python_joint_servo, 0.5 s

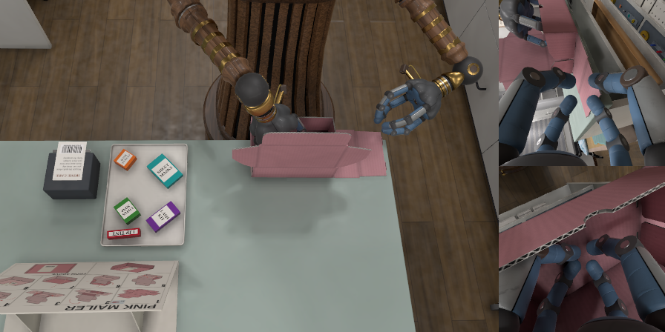R joints -76 -16 44 104 27 -73 6, 473 -8 861, 13 40 -91, 88 37 29, 19, tips 0 -15 173, 23 0 178, 0 23 178, -17 1 175. L joints 0 -16 38 83 79 -96 -68, 390 279 878, 44 -85 -30, -72 -13 -68, 31, tips 0 27 178, 25 0 177, 0 -24 177, -25 0 177. Torso joints 600. Base. Camera 1035 -171 2040, -40 4 -92, 2 100 4
right.servo_j([-1.332, -0.287, 0.776, 1.820, 0.476, -1.269, 0.102])
right.gripper.move(0.019)
right.move_thumb(0.000, -0.015, 0.173)
right.move_index(0.023, 0.000, 0.178)
right.move_middle(0.000, 0.023, 0.178)
right.move_ring(-0.017, 0.001, 0.175)
left.servo_j([0.003, -0.283, 0.666, 1.452, 1.386, -1.677, -1.186])
left.gripper.move(0.031)
left.move_thumb(0.000, 0.027, 0.178)
left.move_index(0.025, 0.000, 0.177)
left.move_middle(0.000, -0.024, 0.177)
left.move_ring(-0.025, 0.000, 0.177)
torso.move(0.600)
base.move(0.000, 0.000, 0.000)

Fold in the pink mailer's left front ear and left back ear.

right.servo_j([-1.333, -0.286, 0.774, 1.804, 0.474, -1.252, 0.095])
right.gripper.move(0.027)
right.move_thumb(0.000, -0.023, 0.178)
right.move_index(0.024, 0.000, 0.178)
right.move_ring(-0.023, 0.000, 0.178)
left.servo_j([0.034, -0.293, 0.681, 1.390, 1.427, -1.663, -1.238])
left.gripper.move(0.039)
left.move_thumb(0.000, 0.029, 0.179)
left.move_index(0.030, 0.000, 0.179)
left.move_middle(0.000, -0.030, 0.179)
left.move_ring(-0.030, 0.000, 0.179)
